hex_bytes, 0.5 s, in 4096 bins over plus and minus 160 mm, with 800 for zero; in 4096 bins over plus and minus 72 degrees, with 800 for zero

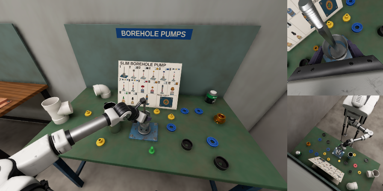R 4 496 470, 43 70 56, 79 0 -61, 75. Base. Head 5 36. Camera 648, 0 59 81, 100 0 0

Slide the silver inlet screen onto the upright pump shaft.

676800981800800800641800800800800800
